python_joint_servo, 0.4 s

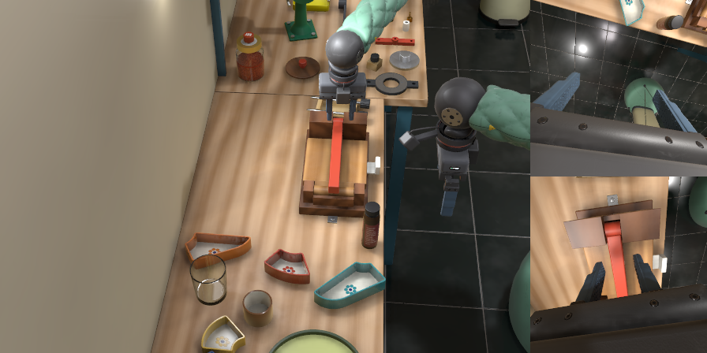R joints 103 14 -100 79 -79 88 -32, 860 89 157, 2 -5 -100, -99 -10 -1, 43. L joints -13 123 22 106 122 -87 25, 650 511 356, 0 0 -100, 0 -100 0, 110. Torso joints 536. Base. Camera 840 1535 1420, 10 -69 -72, -99 -11 -4
right.servo_j([1.797, 0.241, -1.743, 1.378, -1.377, 1.528, -0.559])
right.gripper.move(0.043)
left.servo_j([-0.227, 2.144, 0.386, 1.844, 2.132, -1.519, 0.437])
left.gripper.move(0.110)
torso.move(0.536)
base.move(0.000, 0.000, 0.000)

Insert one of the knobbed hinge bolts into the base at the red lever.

right.servo_j([1.841, 0.273, -1.786, 1.462, -1.430, 1.566, -0.792])
left.servo_j([-0.227, 2.145, 0.387, 1.842, 2.133, -1.519, 0.436])
torso.move(0.535)
